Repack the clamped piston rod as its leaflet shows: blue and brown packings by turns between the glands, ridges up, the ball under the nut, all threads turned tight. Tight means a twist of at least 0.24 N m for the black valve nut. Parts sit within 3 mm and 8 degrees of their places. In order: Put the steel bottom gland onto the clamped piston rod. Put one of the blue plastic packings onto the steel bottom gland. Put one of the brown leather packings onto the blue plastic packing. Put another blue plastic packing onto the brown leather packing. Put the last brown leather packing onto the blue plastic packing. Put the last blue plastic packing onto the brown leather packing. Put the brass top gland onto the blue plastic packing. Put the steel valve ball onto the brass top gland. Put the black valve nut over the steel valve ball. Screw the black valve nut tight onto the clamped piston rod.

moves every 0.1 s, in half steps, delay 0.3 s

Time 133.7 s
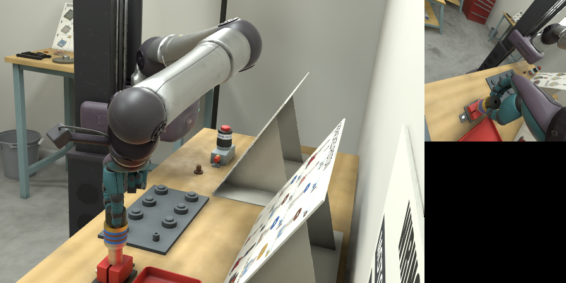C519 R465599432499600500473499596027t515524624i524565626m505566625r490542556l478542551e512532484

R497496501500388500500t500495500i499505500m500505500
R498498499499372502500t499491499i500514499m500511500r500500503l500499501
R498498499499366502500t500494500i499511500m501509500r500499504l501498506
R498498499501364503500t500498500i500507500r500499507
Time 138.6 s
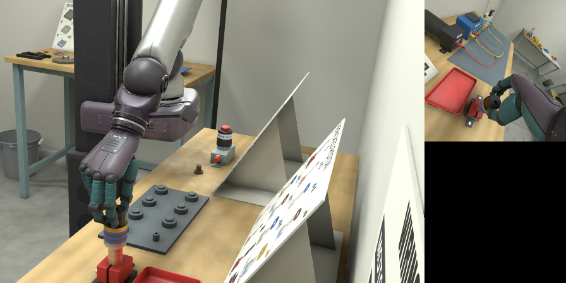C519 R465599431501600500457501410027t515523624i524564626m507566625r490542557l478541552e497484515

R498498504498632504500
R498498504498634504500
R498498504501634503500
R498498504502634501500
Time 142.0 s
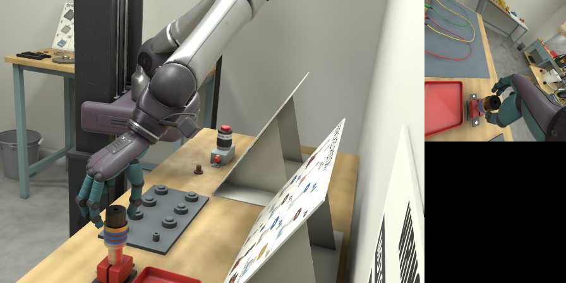C519 R465599431501600502423502436046t515516624i524578626m506577626r490541566l478539559e519498514

R502494501496434500500
R500492500496438498500
R502494501498440499500e343482504
R500492500498442499500
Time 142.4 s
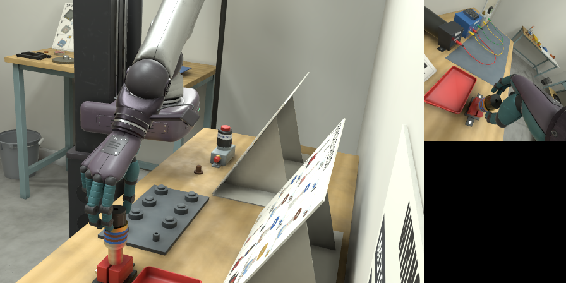C519 R465600431500600502463502407046t515516624i524578626m506577626r490540566l478539560e492483514

R500492500498446499500
R500492500497460497500
R500494500
hold
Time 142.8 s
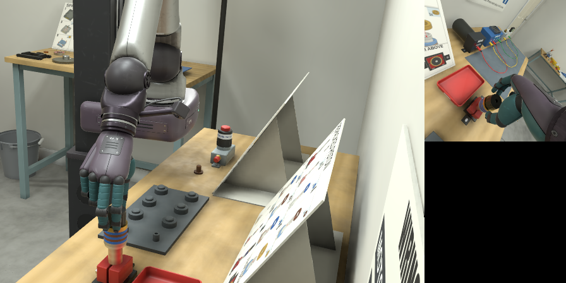C519 R466600431499600501496501400046t515516624i524578626m506577626r490540566l478539560e468479514

hold
R502500501500500500500
hold
hold
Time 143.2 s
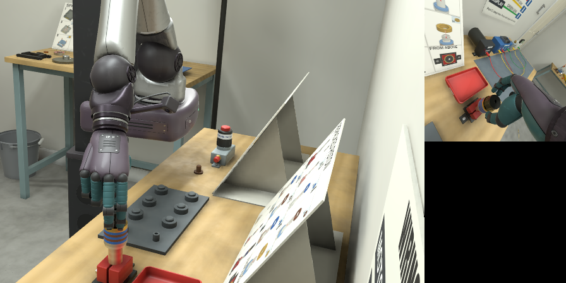C519 R465599431500600500513500401046t515516624i524578626m506577626r490540566l478539560e454480515

hold
hold
Rt500505500i500493500m500495500
hold
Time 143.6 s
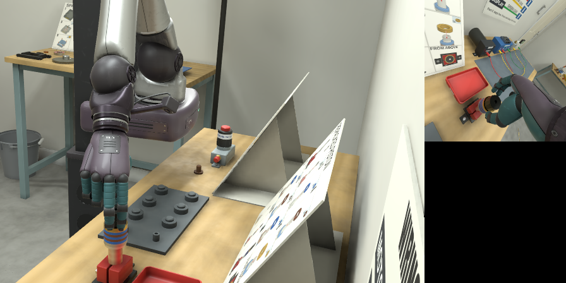C519 R466599431500600500513500401046t515516624i524578626m506577626r490540566l478539560e454480515

Rt500505500i500493500m500494500
Rt500504500i500493500m500494500
Rt500504500i500493500m500494500
Rt500499500i500493500m500494500
Ri500497500m500494500
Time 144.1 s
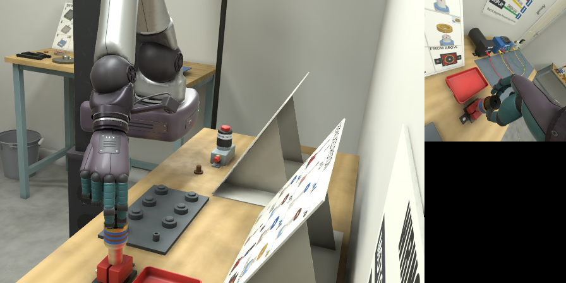C519 R466599431500600500513500401036t515520624i524571626m506573626r490540566l478539560e454480515

Rt500502500i500496499m500499500
Rt501511498i499494498m500497498r500500499l501500499
Rt501518496i498490497m500493496r500500497l501500497
Rt502522494i498488496m500490495
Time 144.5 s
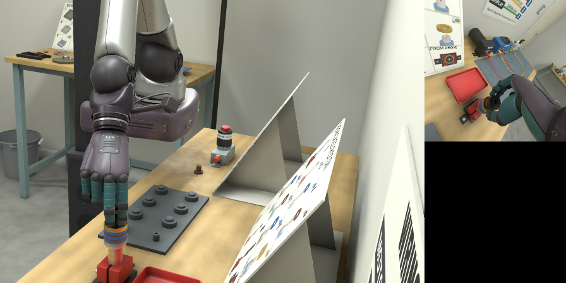C519 R466599431500600500513500401031t515520625i524565626m506566626r490540566l478539560e454480515

Rm500490496r500500497
R499498502500508500500i498487496r500500497l501501497
R499498502500526500500t501520495
R499500502500542500500r500500497
R499500502500552500500r500501497l500500498
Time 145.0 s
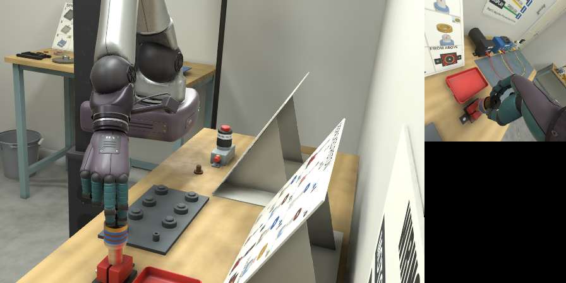C519 R466599431500600500513500401027t516523624i524565626m506566625r490540563l479539557e454480515

R498498504500556500500
R498498504499558502500r500501497l500500498e659516501
R497498503499562502500
R497498503499566502500
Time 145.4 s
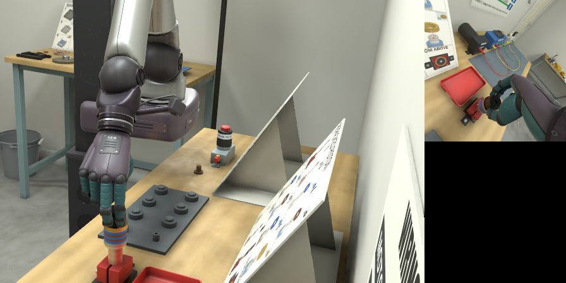C519 R466599431501600501495501400027t514523624i524564626m507566625r490540560l479540554e466479514

R497498503499568502500r500501499l500501499e660554505
R497498503501580503500
R494498504501602503500
R496498505501622503500m499490497r499502499l500501499
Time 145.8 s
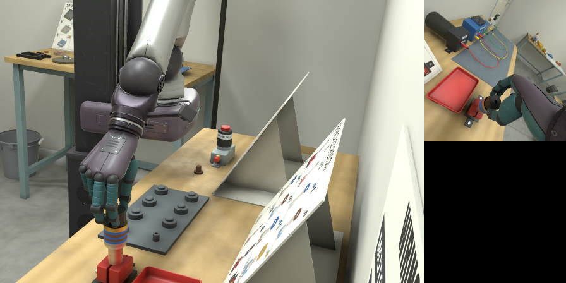C519 R465599431501600500463501407027t514523624i524564626m507566625r490541557l479540552e491483514

R498496505499634502500
R498498505499638502500
R498498505501638503500
R498498505501638503500
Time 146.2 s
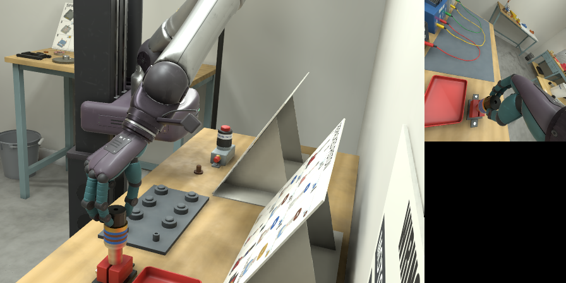C519 R465599431501600501423502437027t515523624i524564626m507565625r490542556l478541551e518497515

R499498506502640501500
R499498506502640501500
R501498507503640499500
R501498507503638499500
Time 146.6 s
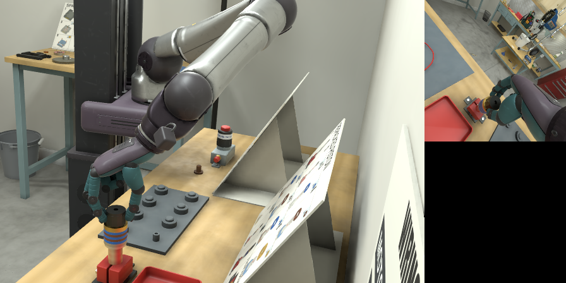C519 R465599431501600499400501508027t514523624i524564626m506565625r489543556l478542551e531519507

R501498507501638498500
R502498505501616498500
R500498504501576498500
Rt503521494
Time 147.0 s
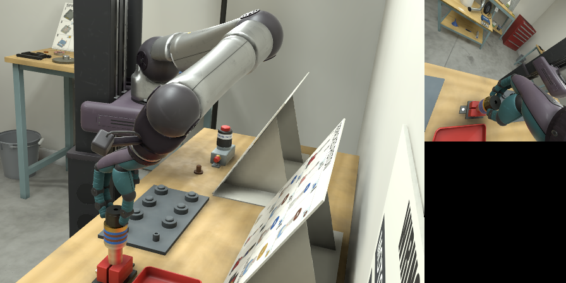C519 R465599431499600499434500575027t514523624i524564626m506566625r489543556l478542551e521529492

hold
hold
hold
R501496503t502516497i499491498m500493498
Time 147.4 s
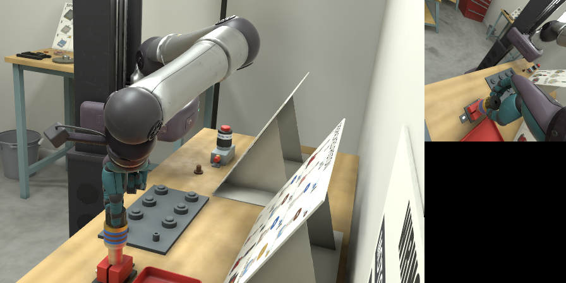C519 R465599432499600500479500598027t514523624i524564626m506565625r489543556l478542551e511532484

R501496503500492500500t501505499i500497499m500498499
R499496502500458500500t500499500i500501500m500501500
R497496501500416500500t500497500i499503500m500503500
R498496499500384500500t499495500i499505500m500505500e581480564
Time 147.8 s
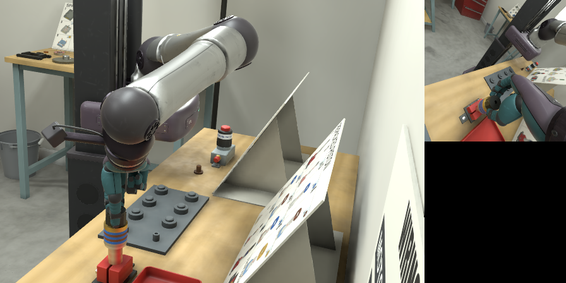C519 R465599432500600500480500598027t515522624i524564626m506566626r489543556l478542551e511531484

R498498499500368500500t499491500i500514499m500512500r500498504l500499504
R498498499500364500500t500495500i500512499m500510500r500499503l500499503
R497496501499362502500t500499500i500507500m500506500r500498507l501498506
R497496501501360503500t500502500i500501500r500500504l501499503
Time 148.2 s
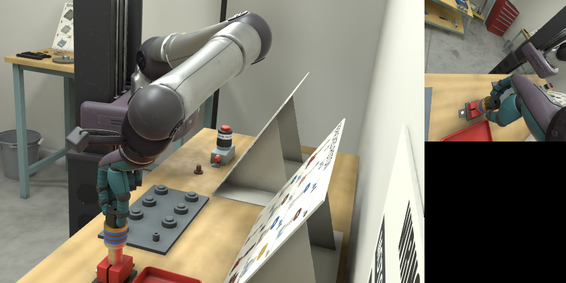C519 R465599432501600499441501581036t515518624i524568626m506569626r489543556l478541551e517529489

R497498501500360504500i500499500r500500504
R500498500498360504500t500501500r500500502l500500502
R499498502499360502500r500500502
R499500502499362502500r500500502
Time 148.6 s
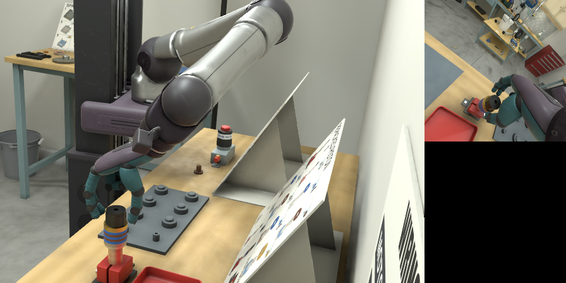C519 R465599431502600500402502519047t515515624i524578626m506578626r490541562l478539556e529521503

R501500503497364501500l501500502
R501500503497382501500r500499501
R504496502496402500500
R504494502496416500500r500499501
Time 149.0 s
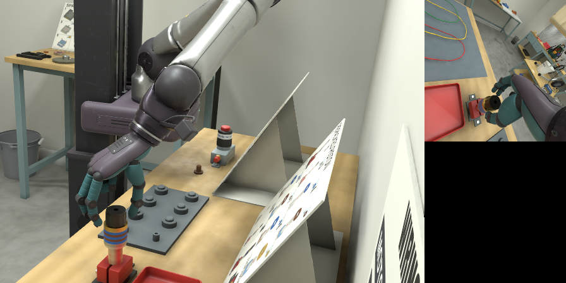C519 R465599431501600502416502446047t515516624i524578625m506578626r490541565l478539558e524504513

R502494501496426500500
R500492500496432500500
R500492500496438500500
R502492501498440499500
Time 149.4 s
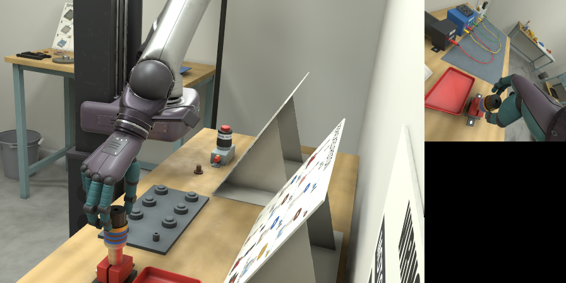C519 R465600431500600502457502410047t515516624i524578625m506578626r490540566l479539560e499486514

R502494501498442499500
R500494500498448499500e362502506
R498492499496464498500
R500494500
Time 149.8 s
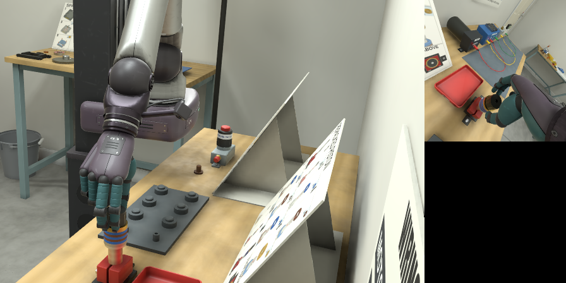C519 R466600431499600501490501401047t515516624i524578625m506578626r490540566l479539560e474480514

hold
hold
hold
Rt500502500i500498500m500497500
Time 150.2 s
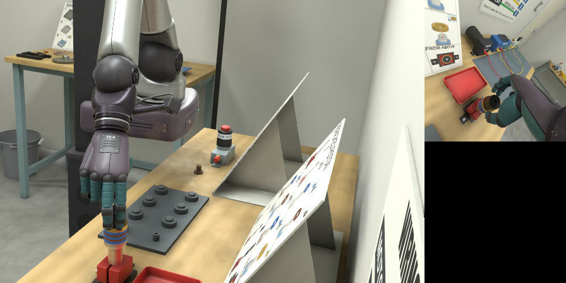C519 R465599431500600500509500400047t515516624i524578625m506578626r490540566l479539560e457480515

Rt500505500i500495500m500494500
hold
Rt500505500i500495500m500494500
Rt500504500i500495500m500494500
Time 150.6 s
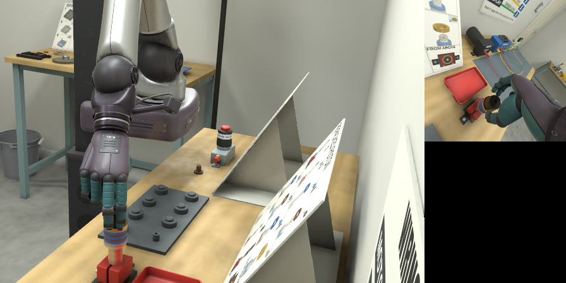C519 R466599431500600500510500400045t515517624i524577625m506576626r490540566l479539560e456480515

Rt500504500i500495500m500494500
Rt500499500i500495500m500494500
Rt500499500i500495500m500499500
Ri500495500m500500499
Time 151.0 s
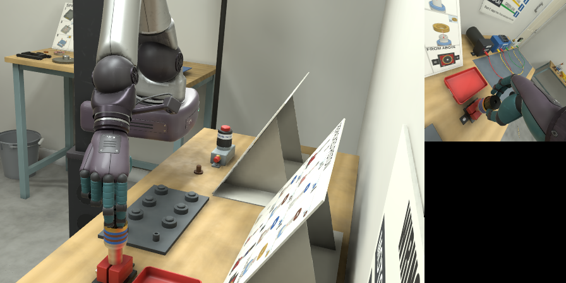C519 R466599431500600500510500400033t515522625i524570625m506569626r490540566l479539560e455480515

Ri500495500
Rt500506499i499498499m500495498
Rt501513497i499495498m500492498r500500497l500500498
Rt501519496i499492497m500489497
R499500502500512500500t501514497i499493498m500492498l501500497
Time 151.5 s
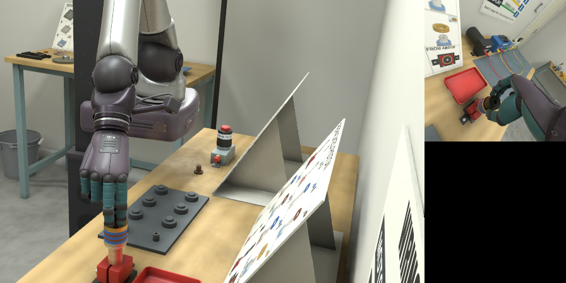C519 R466599431500600500510500400030t515521625i524565626m506567625r490540566l479539560e455480515

R499500502502528501500r500500497l501501497
R499500502502544501500m499492497
R499500502500552500500t501514497r500500497l500500498
R499500502500556500500t501516496i499492498m499490497r500500497l500500498
R498500504499560502500t502518496i499491498m500490497l500500498e661524502
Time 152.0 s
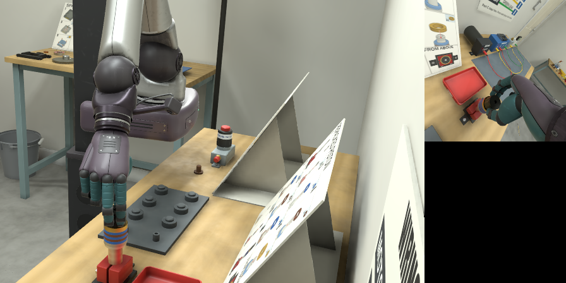C519 R465599431500600500504500400027t515523624i524565625m507566625r490540563l479540557e459480515

R498500504499564502500t502519495m500489496r500501497l500501498
R499498502499568502500i498491497l500501498
R497498501499572502500r500501498l500501498e661564506
R497500503501588503500r500501498
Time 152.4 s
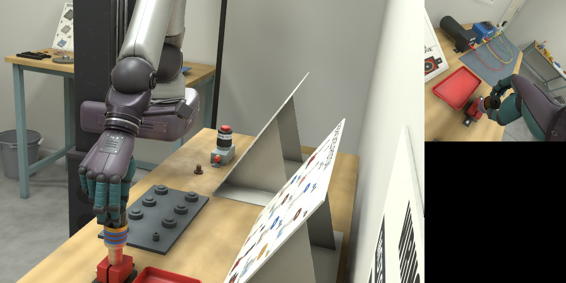C519 R465599431501600501475501403027t515523624i524565625m506566625r490540559l479540554e482480514

R497498503501610503500
R497498503499626502500
R498498504499636502500r500502499
R498498504499640502500
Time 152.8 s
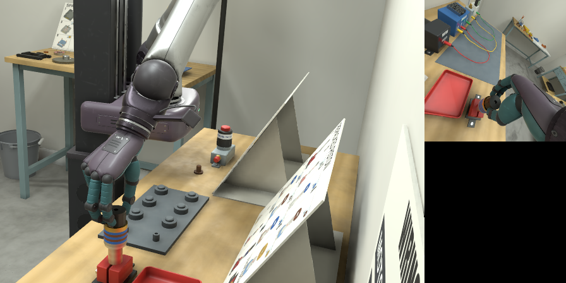C519 R465599431501600501440501420027t515523624i524565625m506566625r490541557l478541552e507489515

R498498504501640503500
R498498504501640503500
R499498506502640501500
R499498506502640501500
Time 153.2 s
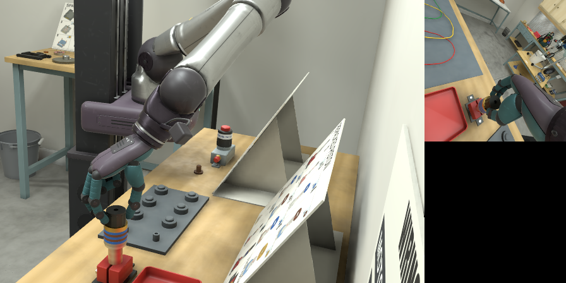C519 R465599431501600500402501478027t515523624i524564625m506565625r490543556l478541551e529511511

R499498506503640499500
R500498504503640499500
R500498504501636498500
R500498504501604498500
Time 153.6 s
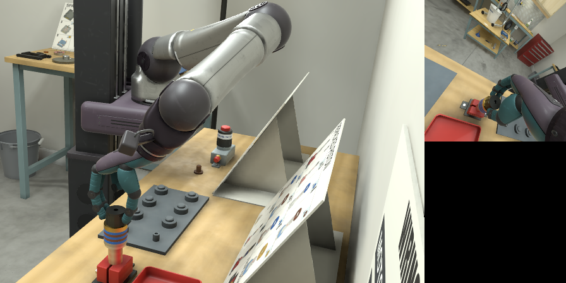C519 R465599431500600499415501552027t515523624i524565625m506566625r490543555l478541551e526526498

R500498504501564498500
hold
R498498504501510498500t502515497i499494499m500491497
Rt501513497m500492497
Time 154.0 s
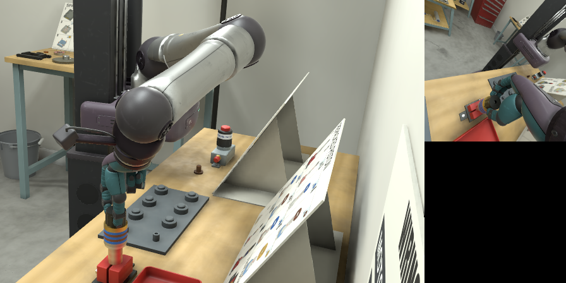C519 R465599432499600499471500596027t515523624i524564625m506566625r490543555l478541551e513531485

Rt501516497m499491497l500501500
R499498502t501510498i499496499m500495498
R499496502t500502500i500499500m500499500l500499500
R499496502500484500500t500499500i500502500m500502500l500499500
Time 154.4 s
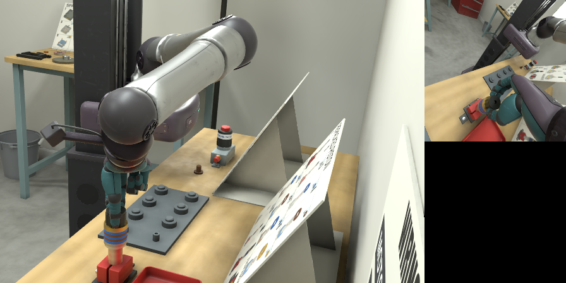C519 R465599432500600500483500599027t515523624i524564625m507565625r490543555l478541551e510531483

R499496502500444500500t500496500i500504500m500504500
R497498501500404500500t500493500i500510500m500510500r500499501l501500501
R498498499500376500500t500491500i500511500m500511500r500499502l501498503e587478569
R498498499500364500500t500497500m500508500r500498506l501498505
R498498499499360502500m500503500r500499504l500499503
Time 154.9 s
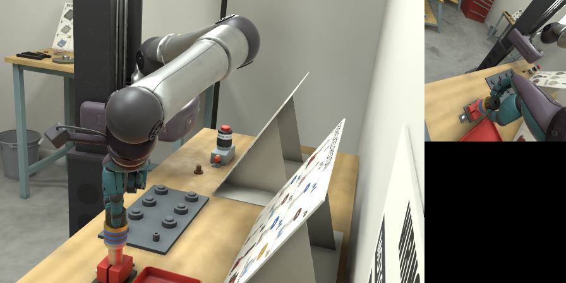C519 R465599432500600500469500595033t515520624i524567625m506568625r490543555l478541551e511531484

R498496499499358502500r500498507l500500502
R497498501499356502500t500502500r500499505l501500502
R499498502501356503500t500501500r500499505l501500502
R499498502498358504500
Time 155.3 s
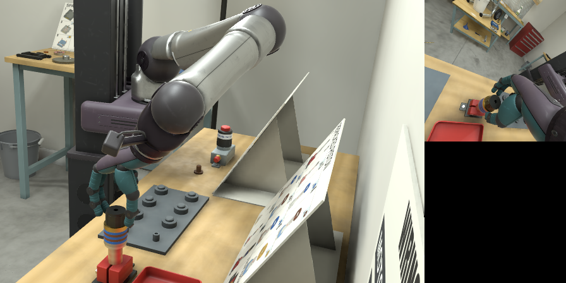C519 R465599431501600500414501550047t515515624i524577626m506578626r490541560l478539555e524526496

R502498501498358504500l500500502
R501500503499358502500
R504500502497366501500l500500502
R502498501497388501500
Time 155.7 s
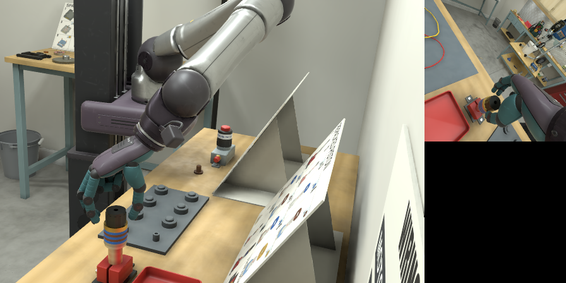C519 R465599431501600501403502475046t515516624i524577625m506578626r490540566l479539557e529512510

R504496500496408500500
R504494500496422500500
R502494501496430500500
R502494501496436498500
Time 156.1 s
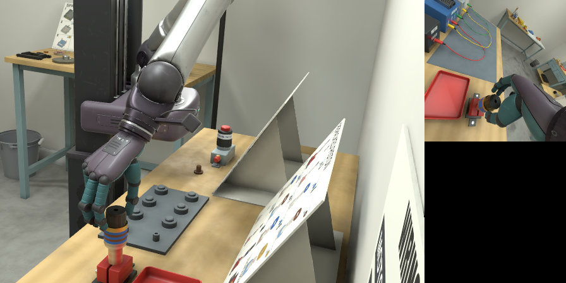C519 R465600431500600502442502419046t515516624i524577625m506578626r490540566l479539559e510491514

R500492500496440498500
R500492500498442499500
R500492500498444499500e349498510
R501492498498446499500e363506509
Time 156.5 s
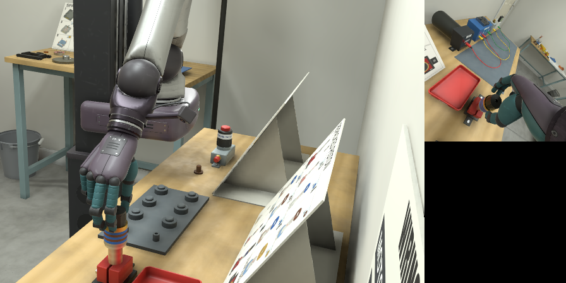C519 R466600431500600501477501403046t515516624i524577625m506578626r490540566l479539559e484481514

R501494498496462498500
R500494500
R502496501499490497500
hold
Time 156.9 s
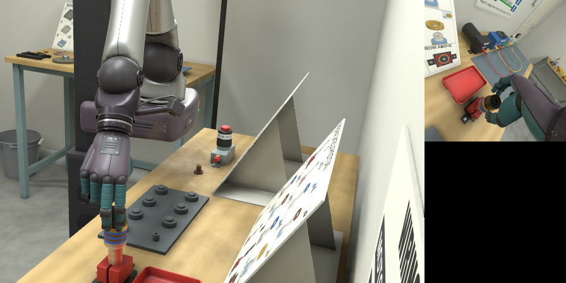C519 R466599431499600501507501400046t515516624i524577625m506578626r490540566l479539559e461480514

hold
hold
R499500502
hold
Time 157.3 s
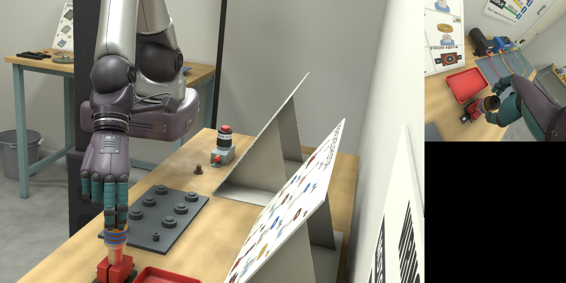C519 R466599431500600500513500401046t515516624i524577625m506578626r490540566l479539559e454480515

Rt500505500i500495500m500494500
hold
Rt500505500i500495500m500494500
Rt500504500i500494500m500494500
Rt500504500i500494500m500494500
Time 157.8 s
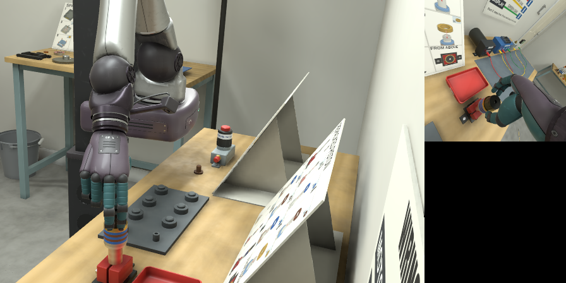C519 R466599431500600500513500401042t515518625i524575626m506575626r490540566l479539559e453480515

Rt500504500i500494500m500494500
Rt500499500i500494500m500494500
Ri500494500m500499499
Rt500509498i499497499m500496498
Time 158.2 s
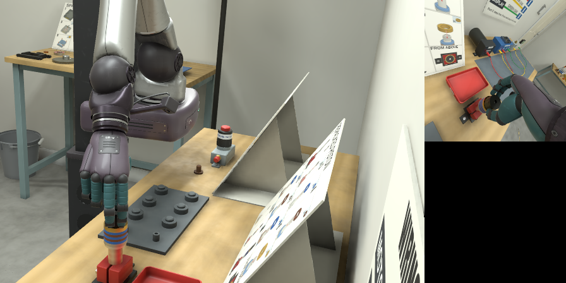C519 R466599431500600500513500401031t515522625i524568626m506568626r490540566l479539559e453481515

Rt502524494i498492497m500490496r500500498l500500498
Rt503535488i497486495m499484494r500500497
Rt502528492i498488496m499487495l501500497
R500498500500510500500i498487496m499486495r500500497
R500500500500526500500r500500497l501501498
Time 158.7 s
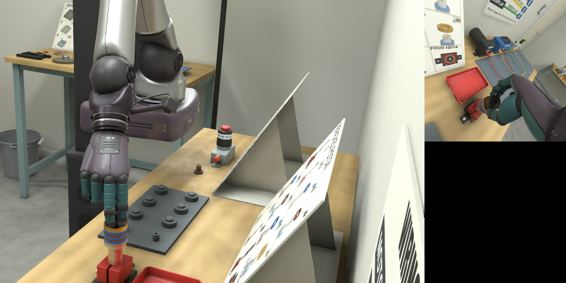C519 R466599431500600500513500401027t515524624i524565625m506566626r490540565l479539559e453481515

R499500502500542500500l501500498
R499500502499550502500r500500497l500500498
R499500502499554502500t503530489i498486495m500485493l500500498
R497500501499558502500t504534488i498484495m500484493r500500497l500500498
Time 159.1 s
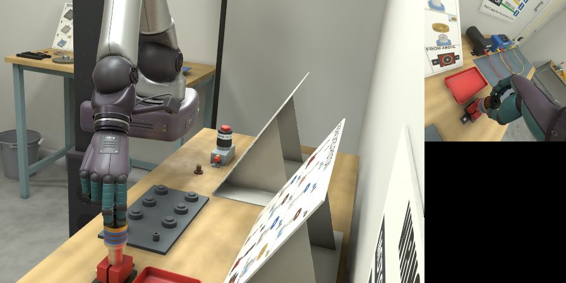C519 R466599431500600501506500400026t515524624i524565625m505566626r490540562l479540556e456480515

R497500501500562500500t504537486i498482494m500482492l500501498e666530501
R497498501500564500500r499501498l500501498
R497498501499566502500t504536485e655552505
R497500503501574503500i496483494l500501499
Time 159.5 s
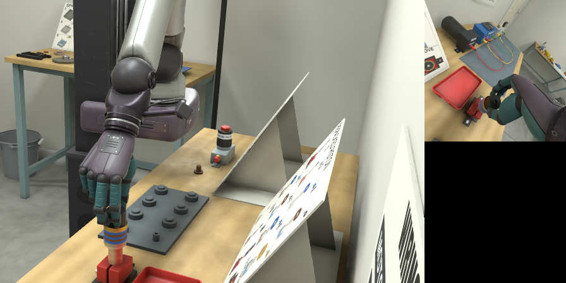C519 R466599431501600500477501403026t515525624i524565625m505566625r491540559l479540553e478480514

R495500502501596503500r500501499
R495498502501616503500e679636496
R497498503500632504500
R497498503498638504500r500502499e606646464
